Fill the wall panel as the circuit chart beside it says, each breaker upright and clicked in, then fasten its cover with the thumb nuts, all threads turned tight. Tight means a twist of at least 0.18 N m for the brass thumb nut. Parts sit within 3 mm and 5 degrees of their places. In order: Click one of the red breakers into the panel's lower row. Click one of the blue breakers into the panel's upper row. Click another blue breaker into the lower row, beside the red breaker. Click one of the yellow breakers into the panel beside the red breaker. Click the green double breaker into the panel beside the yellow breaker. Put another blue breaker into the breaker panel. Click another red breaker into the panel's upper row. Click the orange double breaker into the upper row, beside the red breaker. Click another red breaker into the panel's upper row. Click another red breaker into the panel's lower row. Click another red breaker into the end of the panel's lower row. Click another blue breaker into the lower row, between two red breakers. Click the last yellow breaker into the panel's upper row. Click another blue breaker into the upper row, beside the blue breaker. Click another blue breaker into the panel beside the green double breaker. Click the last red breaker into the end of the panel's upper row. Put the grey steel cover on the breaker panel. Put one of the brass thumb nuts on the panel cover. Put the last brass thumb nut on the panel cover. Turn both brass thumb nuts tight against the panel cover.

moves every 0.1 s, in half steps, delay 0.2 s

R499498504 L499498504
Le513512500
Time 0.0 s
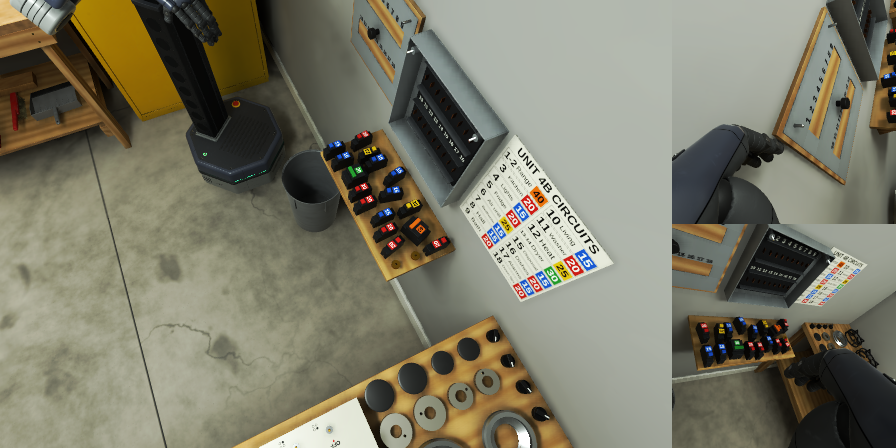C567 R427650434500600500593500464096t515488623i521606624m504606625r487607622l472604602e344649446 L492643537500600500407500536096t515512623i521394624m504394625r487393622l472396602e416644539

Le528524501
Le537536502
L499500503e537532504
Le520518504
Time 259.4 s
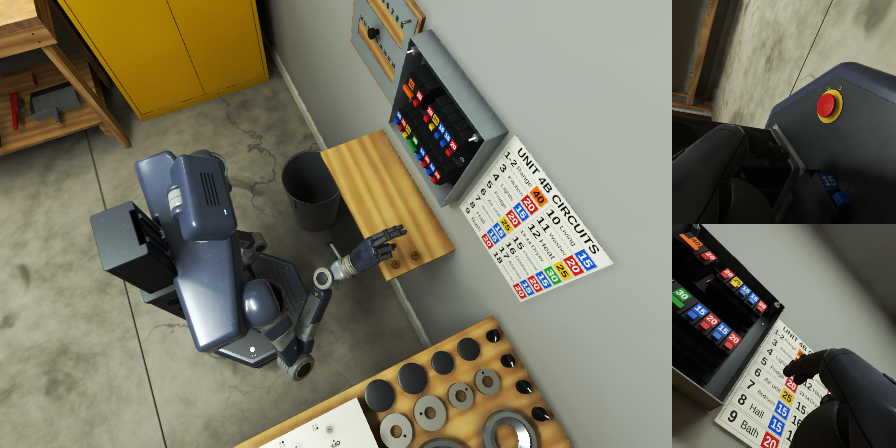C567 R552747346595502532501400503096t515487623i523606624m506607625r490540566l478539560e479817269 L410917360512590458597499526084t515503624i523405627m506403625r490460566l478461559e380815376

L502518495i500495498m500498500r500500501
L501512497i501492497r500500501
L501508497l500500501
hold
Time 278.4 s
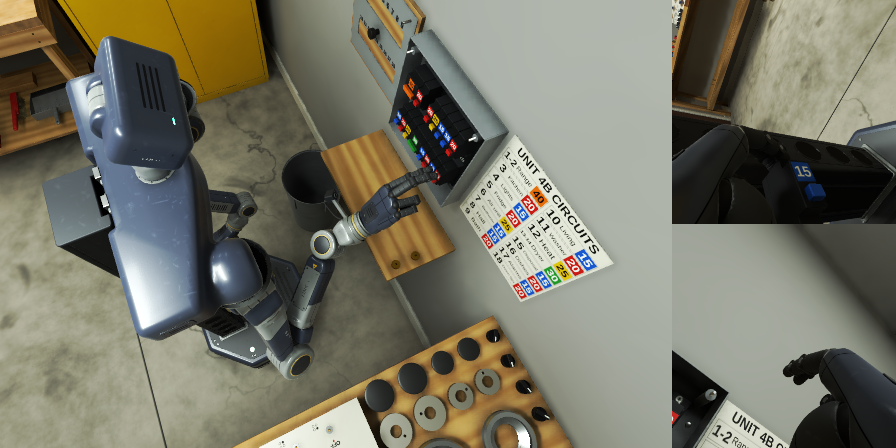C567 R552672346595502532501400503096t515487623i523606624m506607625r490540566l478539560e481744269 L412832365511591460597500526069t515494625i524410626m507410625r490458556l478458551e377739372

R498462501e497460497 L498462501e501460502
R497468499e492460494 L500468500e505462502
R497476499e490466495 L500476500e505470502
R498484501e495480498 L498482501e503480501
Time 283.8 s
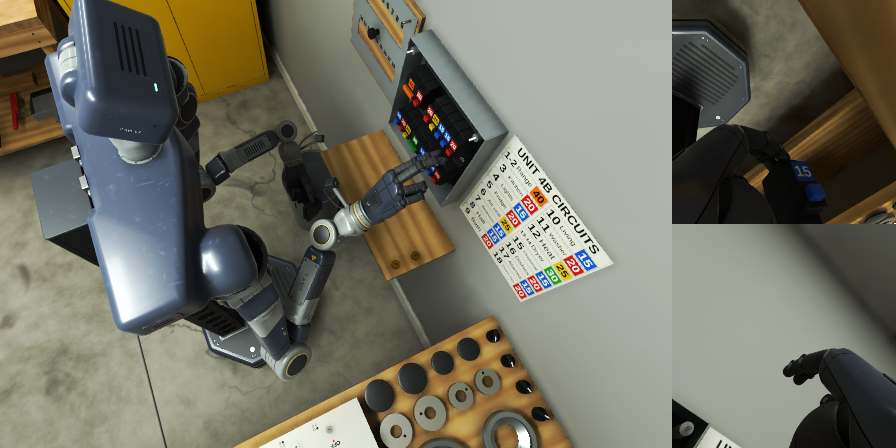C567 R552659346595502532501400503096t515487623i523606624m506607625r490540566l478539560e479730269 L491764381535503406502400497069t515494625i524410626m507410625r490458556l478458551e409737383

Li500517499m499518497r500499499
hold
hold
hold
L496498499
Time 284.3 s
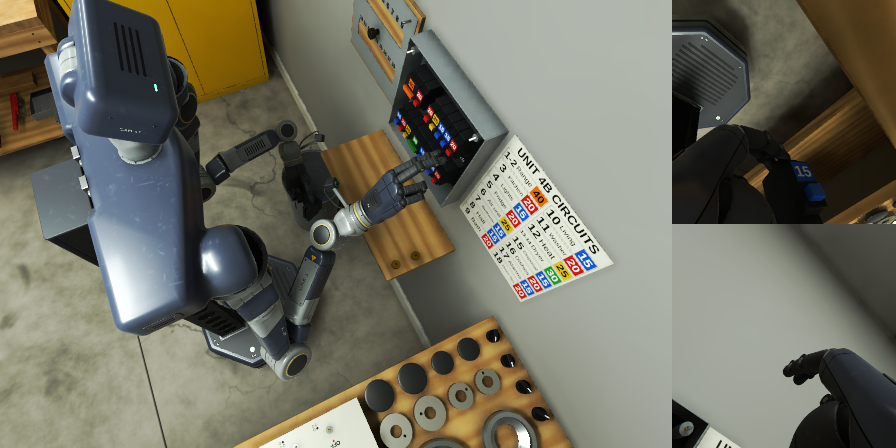C567 R552659346595502532501400503096t515487623i523606624m506607625r490540566l478539560e479730269 L491764381535503406502400498069t515494625i524410625m506410625r490457556l478458551e409737383

hold
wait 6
L501496502
L510492503503502497500
L521488505506504494500
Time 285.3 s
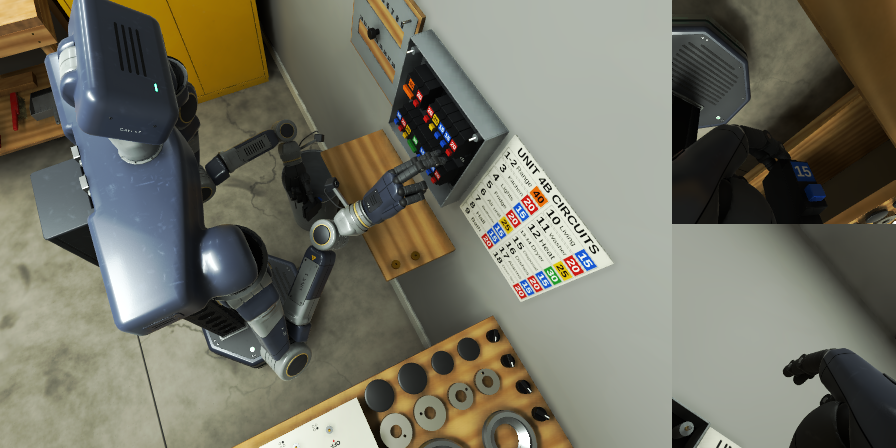C567 R552659346595502532501400503096t515487623i523606624m506607625r490540566l478539560e479730269 L491764380535503406502400498069t515494625i524410625m506410625r490457556l478458551e409737382

L530484508511506490500
L540478512516508484500
L548472515520510478500
L553466518527514469500e516498571
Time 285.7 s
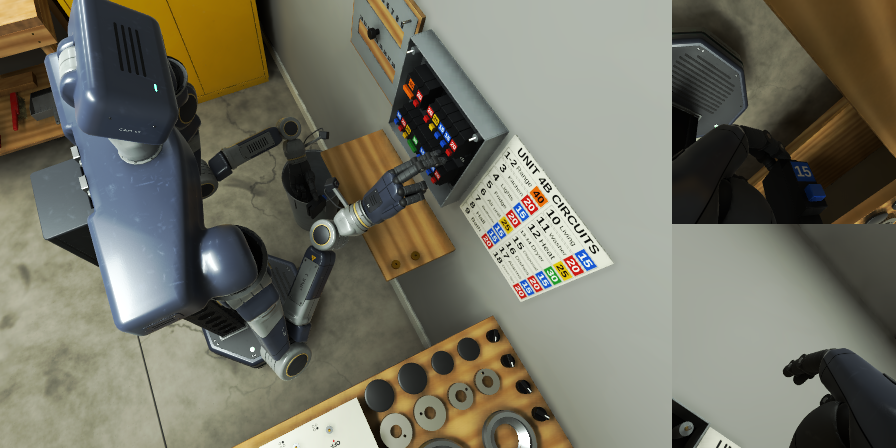C567 R552659346595502532501400503096t515487623i523606624m506607625r490540566l478539560e479730269 L495762382532506406497400493069t515494625i524410625m506410625r490457556l478458551e410738388

L558462522534520458500e514494582
L561460530544524443500e510488583
L559460528548528430500e500488566
L548466528545526427500e488490540
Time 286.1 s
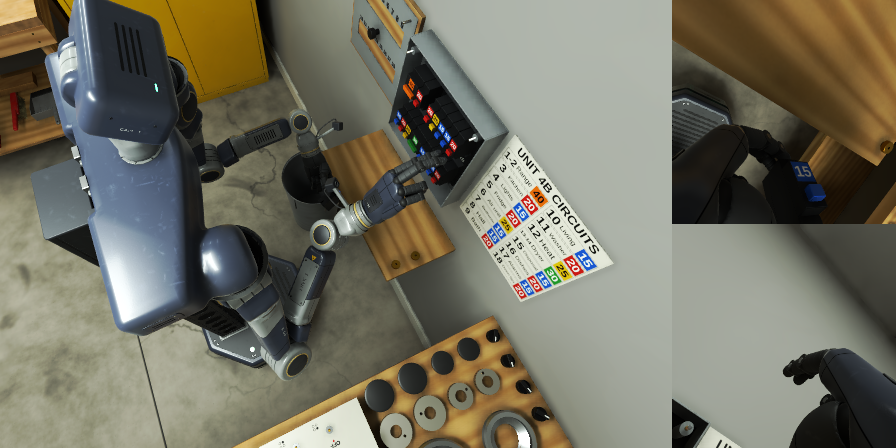C567 R552659346595502532501400503096t515487623i523606624m506607625r490540566l478539560e479730269 L507755386524519405473407474069t515494625i524410625m506410625r490457556l478458551e414737402

L534474526538520432500t503467495e479494520
L525482523530516439500e477498506
L519490523524512447500e477498500
L515496524520506455500e477498502
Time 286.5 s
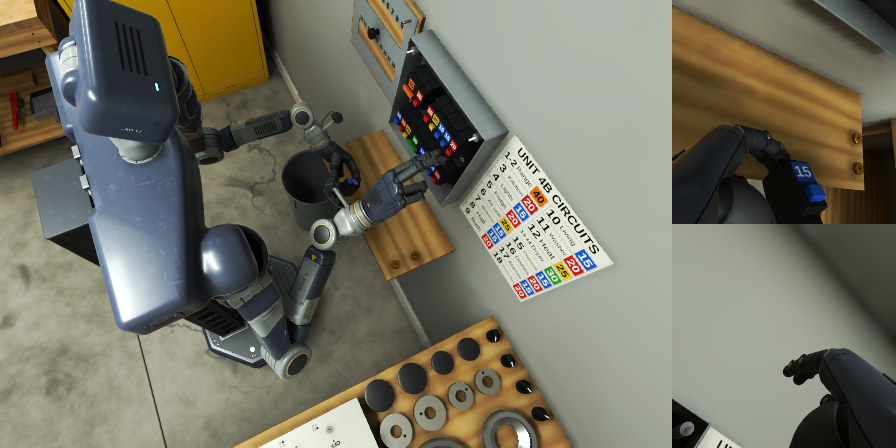C567 R552659347595502532501400503096t515487623i523606624m506607625r490540566l478539560e479730269 L518749392521539410427445459069t515494625i524410625m506410625r490457556l478458551e412735413

L510500524517502462500e477498502
L505502521514502468500e482498502
L502504518512500473500e484496503
L501506515508500480500e487496505
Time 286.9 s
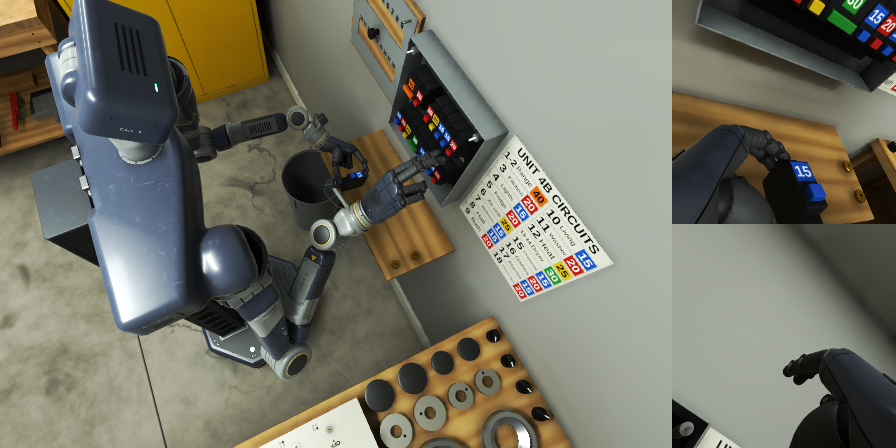C567 R552659347595502532501400503096t515487623i523606624m506607625r490540566l478539560e479730269 L522748397530545416411481458069t516494625i524410625m506410625r490457556l478458551e407735414

L498506511506500487500e491498505
L496504508504498492500e494498502
L498502505501498496500
hold
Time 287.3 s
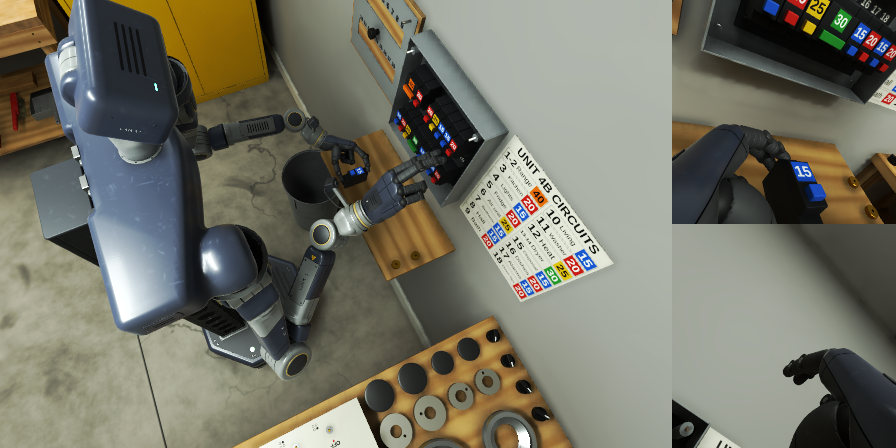C567 R552659347595502532501400503096t515487623i523606624m506607625r490540566l478539560e479730269 L523750401537545419409498458069t516494625i524411625m506410625r490457556l478458551e404734415

hold
hold
hold
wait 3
L505510502
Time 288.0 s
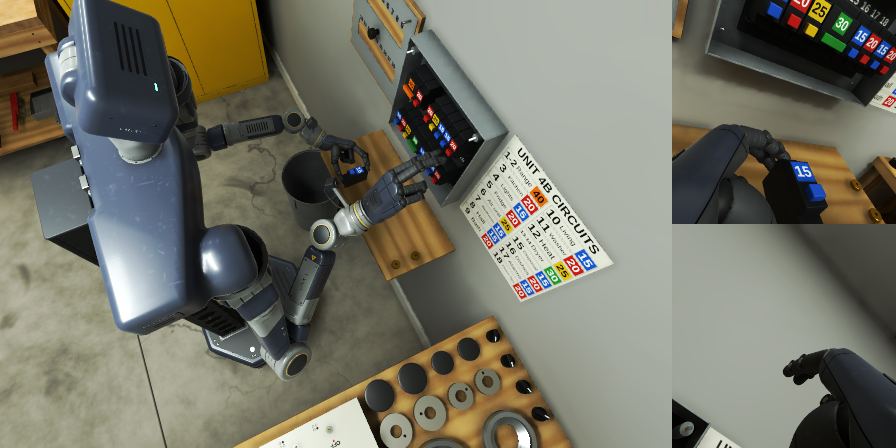C567 R552659347595502532501400503096t515487623i523606624m506607625r490540566l478539560e479730269 L523750402538545419410500457069t516494625i524411625m506410625r490457556l478458551e404734414

L515526506i498516499m499517497
L525544510502500499500
L530556513
L520558510
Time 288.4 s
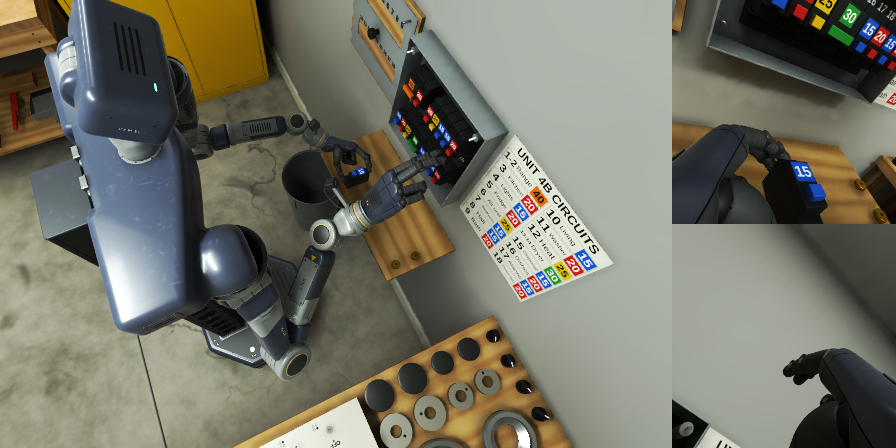C567 R551659346595502532501400503096t515487623i523606624m506607625r490540566l478539560e479730269 L525754403538545419409500458069t516494625i524411625m506411625r490457556l478458551e405734415

L510552505
L503538503
L498524501
L497510499
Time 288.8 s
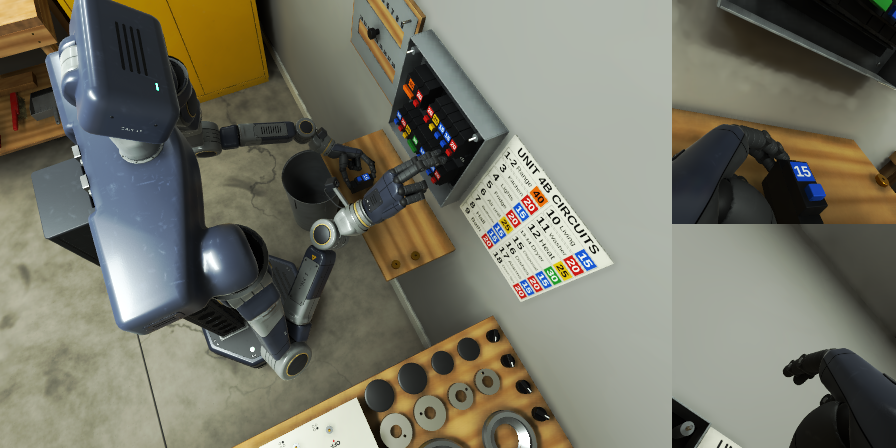C567 R552659347595502532501400503096t515487623i523606624m506607625r490540566l478539560e479730269 L530767405538545419409500458069t516494625i523410625m506411625r490457556l478458551e411734417

hold
Lt501467495i500516500
hold
hold
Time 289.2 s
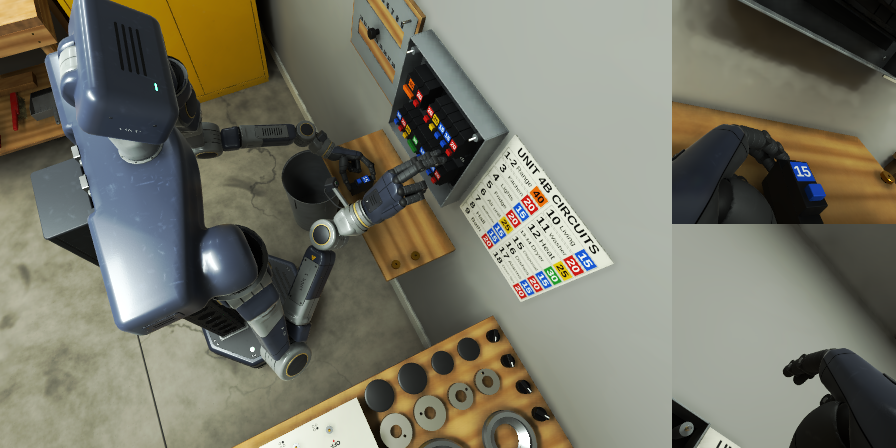C567 R552659346595502532501400503096t515487623i523606624m506607625r490540566l478539560e479730269 L530769405538546420410500457069t516494625i523410625m506411625r490457556l478458551e412734417

hold
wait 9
Lt500467496
hold
hold
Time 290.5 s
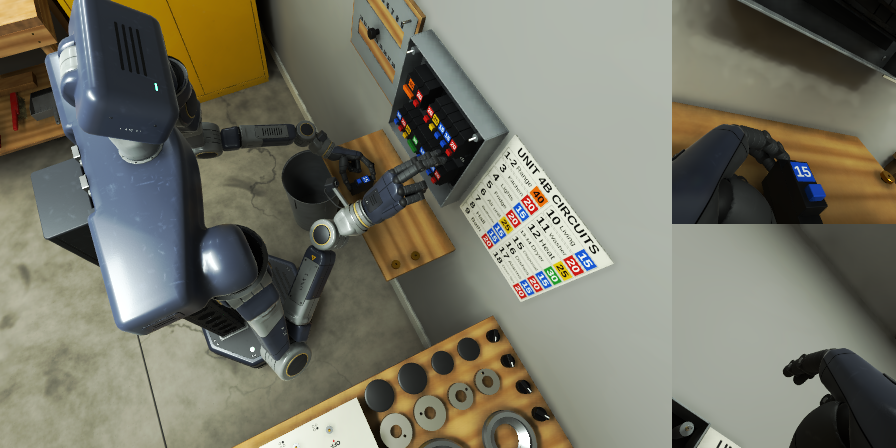C567 R552659347595502532501400503096t515487623i523606624m506607625r490540566l478539560e479730269 L530769405538546420410500457069t515494624i523410625m506411625r490457556l478458551e412734417

hold
hold
hold
Lt503466496m500516498
hold
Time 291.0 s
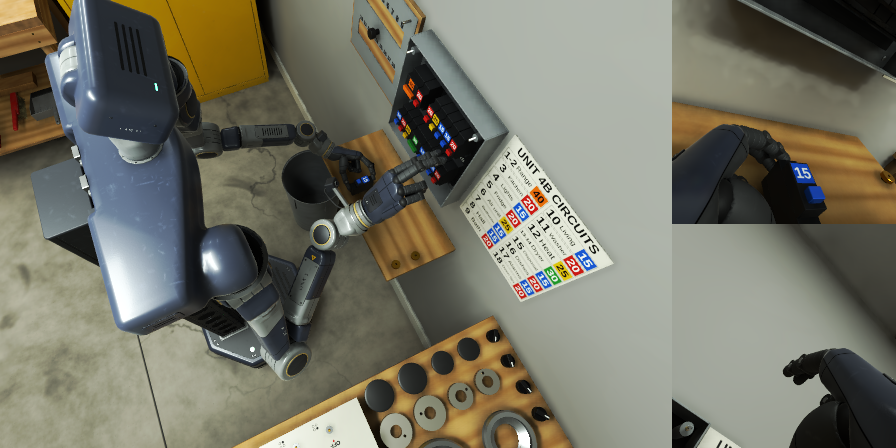C567 R552659347595502532501400503096t515487623i523606624m506607625r490540566l478539560e479730269 L530769405538546420410500457069t513495625i524411625m506411625r490457556l478458551e412734417

hold
hold
Lt504466495m500517497
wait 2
L497506499497500499500
L497514499497500497500
L497514499
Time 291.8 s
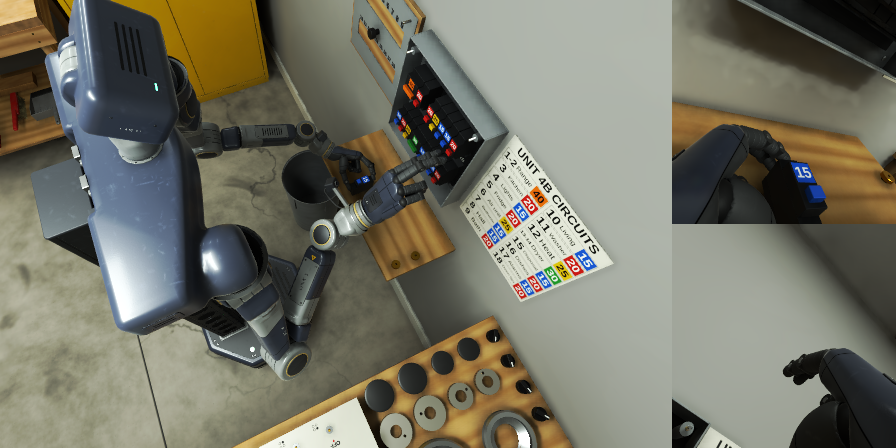C567 R552659347595502532501400503096t515487623i523606624m506607625r490540566l478539560e479730269 L530769405538546420410500457069t514495625i524411625m507411625r490457556l478458551e412734417

L498510501
hold
L498500501
L498498501500500500500
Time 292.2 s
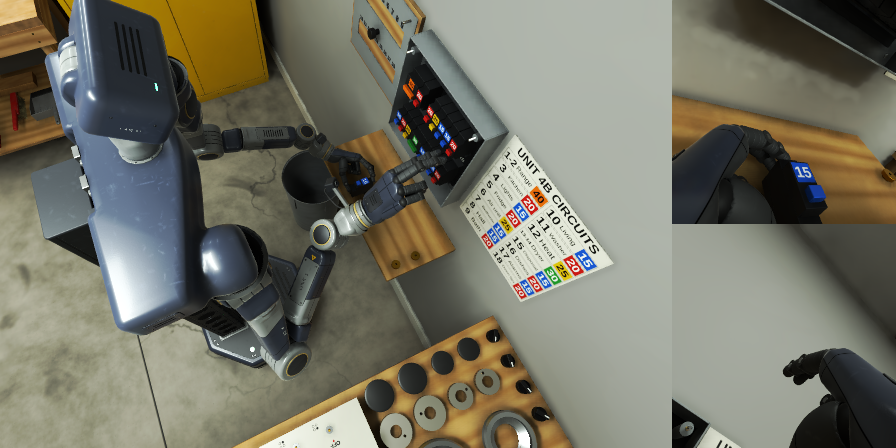C567 R552659347595502532501400503096t515487623i523606624m506607625r490540566l478539560e479730269 L530772404538544419409501458069t515495625i524411625m507411625r490457556l478458551e413734416

hold
hold
Lt504467495i498516499
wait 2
R501516497498498505500t500513502i500487502m500491500 Lt501483499i500508500m500508499
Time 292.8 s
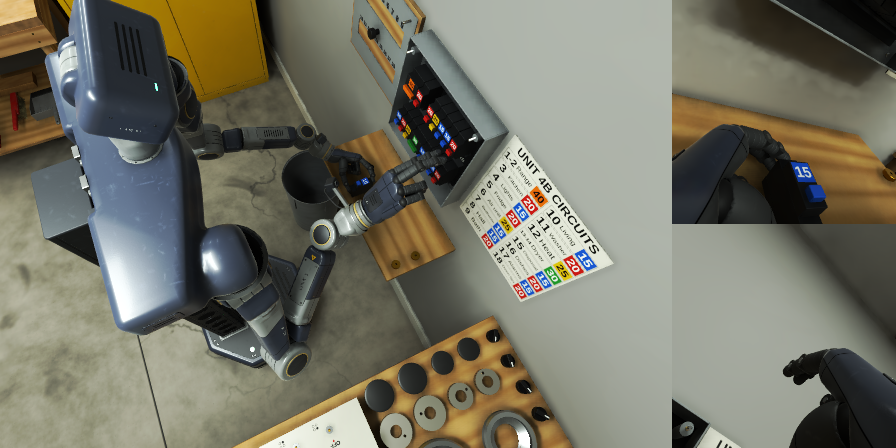C567 R552659347595502532501400503096t515487623i523606624m506607625r490540566l478539560e479730269 L530772405538544419409501458069t515495625i524411625m507411625r490457556l478458551e413734416

R506536498496498512500t500517502i500483502m500488500 Lt499500500i501500500m501500500
R509560497493496522500t500515501m500489500 Lt499501500i501499500m500498500
R513580495490496531500t500510500i500490500m500488500 Lt499502500i500497500m500497500e500498511
R516590497487496534500t500510500i500491500m500488500 Lt500502500i500496500m500496500
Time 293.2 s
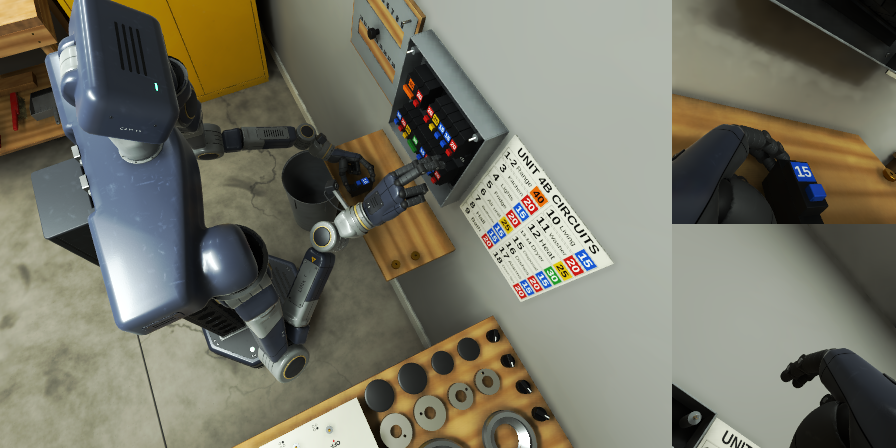C567 R552663346594506533505400505085t515497625i523595626m506599625r490540566l478539560e477729267 L530772405538544419409501458070t516496624i524410625m507410625r490457556l478458551e413734416

R516594499487494536500t500513500i500490500m500488500 L497498499503500503500t500508500i500492500m500493500r500501502l500501501
R518594496487494536500t500511500i500490500m500488500 L499496496513500506500t500510500i500492500m500492500r500503503l501502505
R518594496487496534500t500499500i500499500m500495500 L499496496520500510500r500502506l500501503
R518594496487496534500t501514497i500493498m500491498r500500499l501500499e524468466 L499496496525500512500t500503500r500501504l501501506
